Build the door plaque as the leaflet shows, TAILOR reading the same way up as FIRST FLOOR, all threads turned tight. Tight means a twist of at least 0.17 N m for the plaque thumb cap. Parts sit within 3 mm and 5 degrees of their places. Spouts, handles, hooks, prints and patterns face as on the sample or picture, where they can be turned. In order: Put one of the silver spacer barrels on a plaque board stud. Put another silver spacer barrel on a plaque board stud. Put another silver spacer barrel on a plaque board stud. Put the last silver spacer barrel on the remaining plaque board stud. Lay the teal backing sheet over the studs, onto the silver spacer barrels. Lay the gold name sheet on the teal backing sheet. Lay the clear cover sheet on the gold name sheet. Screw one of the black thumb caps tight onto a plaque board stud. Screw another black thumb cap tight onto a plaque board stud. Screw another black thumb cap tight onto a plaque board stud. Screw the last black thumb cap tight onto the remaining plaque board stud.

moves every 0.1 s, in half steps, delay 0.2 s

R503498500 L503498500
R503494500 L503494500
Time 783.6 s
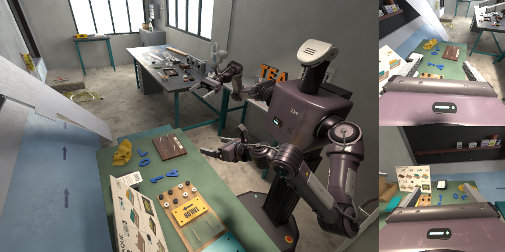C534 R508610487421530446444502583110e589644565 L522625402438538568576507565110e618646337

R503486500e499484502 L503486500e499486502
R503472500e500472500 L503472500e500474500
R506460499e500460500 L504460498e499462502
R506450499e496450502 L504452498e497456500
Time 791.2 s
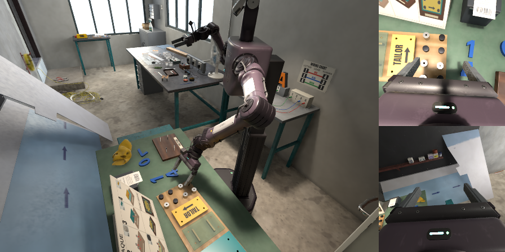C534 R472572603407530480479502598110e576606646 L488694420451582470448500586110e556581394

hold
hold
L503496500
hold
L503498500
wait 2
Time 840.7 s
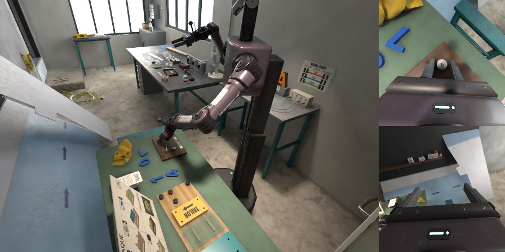C534 R472572604407530480479502598110e576606646 L450711515447582521537500593037e518619437

L505434488500496500540
L510422475500494500540
L524440445500490500540
L537468417500488500540
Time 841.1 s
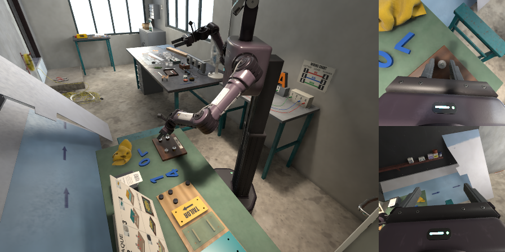C534 R472572604407530480479502598110e576606646 L451698513446582520535500594052e519615430

L547488402500486500540
L547498399500484500529
L545502400500482500500
L545500400500482500500
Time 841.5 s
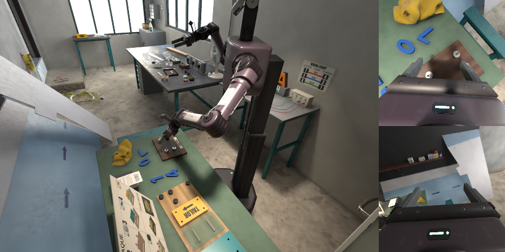C534 R472572603407530480479502598110e576606646 L460694493444582514525500597109e529609415

L545500400500484500500
L545500400500484500500
L545500400500484500500
L545500400500484500500
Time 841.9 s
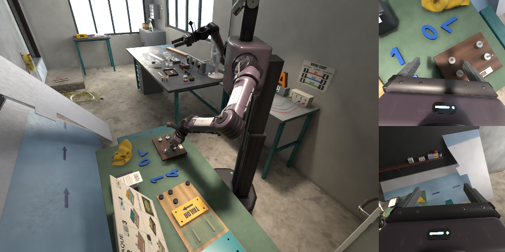C534 R472572604407530480479502598110e576606646 L470694472443582507512500599110e541600403

L547500402500484500500
L547500402500484500500
L547500402500484500500
L545500400500484500500
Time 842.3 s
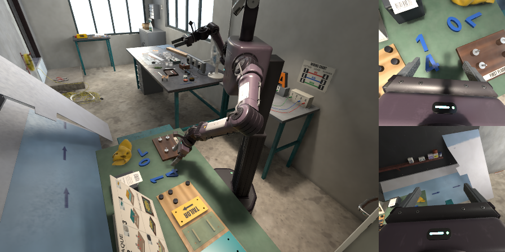C534 R472572603407530480479502598110e576606646 L480694450443582500500500600110e553589396

L545500400499482502500
L547500402499482502500
L547500402500484500500
L547500402500484500500
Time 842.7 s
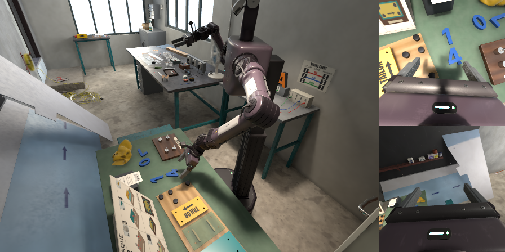C534 R472572603407530480479502598110e576606646 L490694428443582493487500599110e561578393

L547500402500484500500
L547498402498484499500
L547498402500484500500
L550500401500482500500e520478501
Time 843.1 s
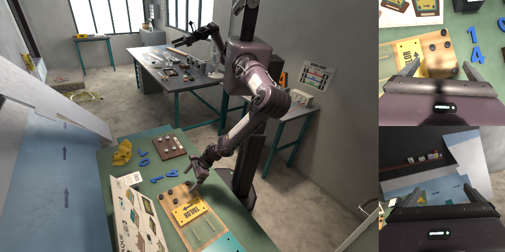C534 R472572603407530480479502598110e576606646 L500694406445582486475500597110e566569392

L547498402500482500500
L546498403499484502500
L549500403498484499500
L547498402500484500500
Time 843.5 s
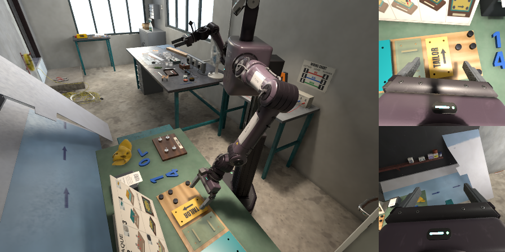C534 R472572603407530480479502598110e576606646 L510694385447582479463499593110e570564393

L547498402500484500500
L549500403498484499500
L549500403498484499500
L547500404499486502500
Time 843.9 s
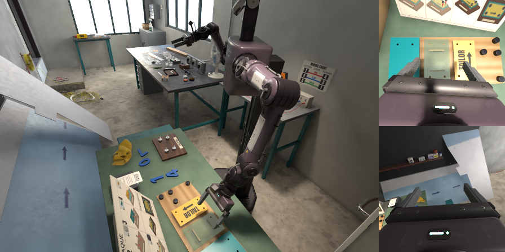C534 R472572603407530480479502598110e576606646 L521694363450582473452500588110e570563393

L545504407499492502500
L543516416500496500500
L532538439
L521556465
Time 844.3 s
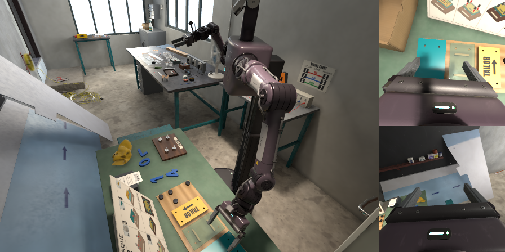C534 R472572603407530480479502598110e576606646 L530696342452582470446499584110e568569392

L507554488
L503542500
L503522503
hold
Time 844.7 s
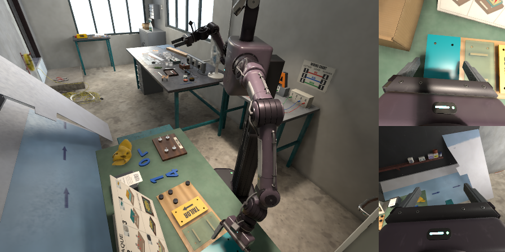C534 R472572603407530480479502598110e576606646 L532707337452582470446499584110e563583394

hold
hold
hold
hold
hold
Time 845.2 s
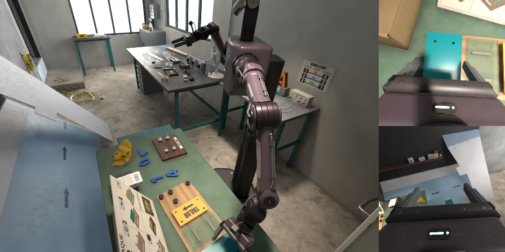C534 R472572603407530480479502598110e576606646 L533708337452582469446500584110e563585394

L502498504
hold
L502498504
hold
hold
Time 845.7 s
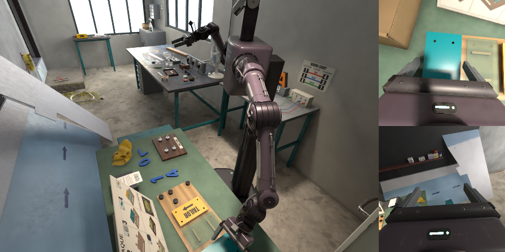C534 R472572603407530480479502598110e576606646 L533708338452582469446500584110e563584394

hold
L497498500
L494498501
L494500501
L494502501500498500500
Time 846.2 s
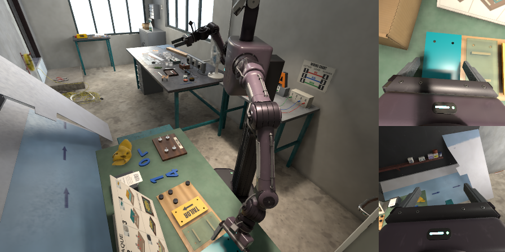C534 R472572603407530480479502598110e576606646 L532708338452582469446500584110e563584394

L497506500
L499510502
L502512501
L503510500
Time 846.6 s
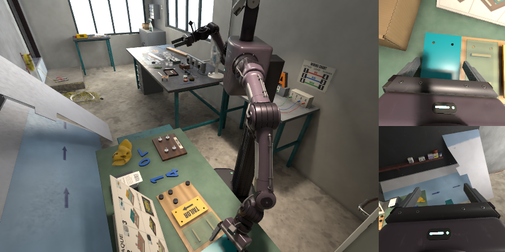C534 R472572603407530480479502598110e576606646 L531710338452582469445500584110e562586394

L503512503
L503510503
hold
L502500501
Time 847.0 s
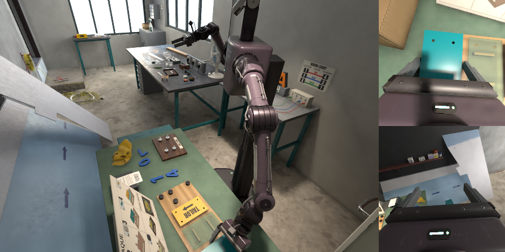C534 R472572603407530480479502598110e576606646 L531713338452582469445500584110e562590395

L502498501497500500485
L502498501
L502498501500500500500
hold
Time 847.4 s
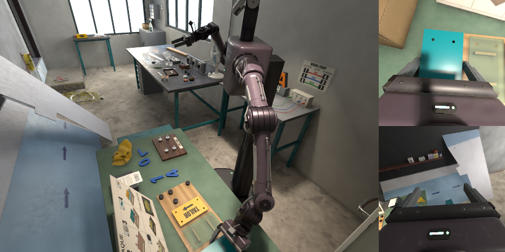C534 R472572603407530480479502598110e576606646 L531713338452582468445501584110e562590395

L502498501
hold
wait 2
L502480501
L500458503500502500500
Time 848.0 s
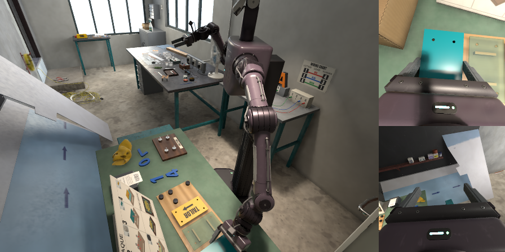C534 R472572603407530480479502598110e576606646 L531713337452582468445500584105e562590395

L498428506500508500500
L496412517500512500500
L485426547502520501500
L468452580502526501500
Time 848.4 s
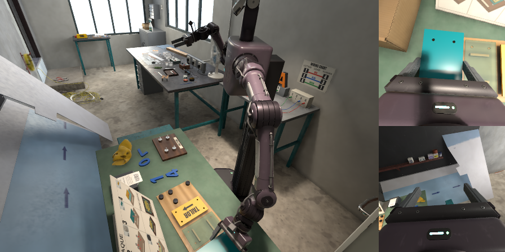C534 R472572603407530480479502598110e576606646 L530702338452582470448501586105e566575393

L459478598499530502500
L456492601499532502500e514480501
L458498602502532501500
L459496604502532501500
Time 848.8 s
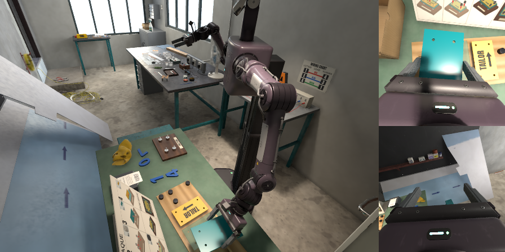C534 R472572603407530480479502598110e576606646 L523694356446582480466501594105e569565393

L461498605500532500500
L458498605500530500500
L459498604500530500500
L461498605502532501500
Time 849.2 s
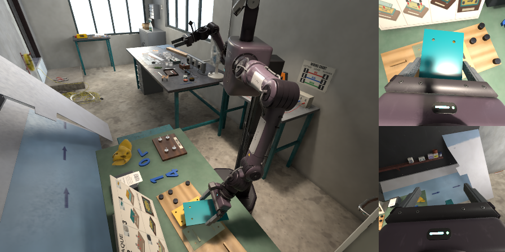C534 R472572603407530480479502598110e576606646 L513694378443582494490501599105e570564393

L461498605502532501500
L461498605500532500500
L462498603500532500500
L462496603500530500500
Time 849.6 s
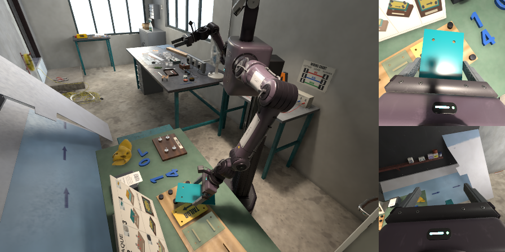C534 R472572603407530480479502598110e576606646 L504694401443582508514500599105e568566393

L462496603500530500500
L460498602500532500500
L461498605502532501500
L462498603502530501500
